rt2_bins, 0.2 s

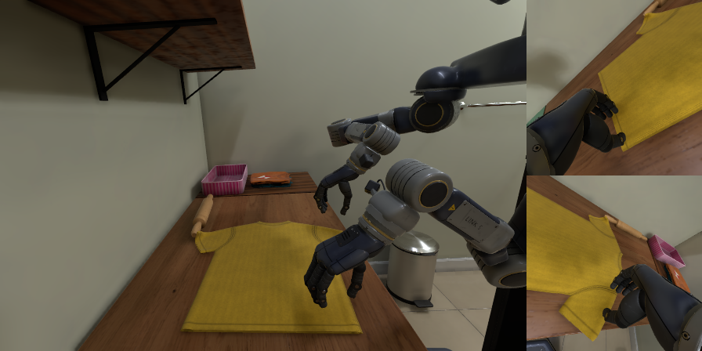R 368 -155 95, 0 0 -100, 93 -37 0, 40, tips 15 19 124, 21 74 125, 4 74 125, -12 75 122, -27 77 109. L 425 138 62, 0 0 -100, -100 1 0, 40, tips 15 -19 124, 21 -74 125, 4 -74 125, -12 -75 122, -27 -77 109. Base. Camera 521 521 394, 7 -96 -27, -100 -6 -5

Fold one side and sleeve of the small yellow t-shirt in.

0 125 140 110 127 128 122 149 128 128 128 128 128 128 128 128 128 128 128 128 128 128 128 125 131 121 128 128 128 149 128 128 128 128 128 128 128 128 128 128 128 128 128 128 128 128 128 128
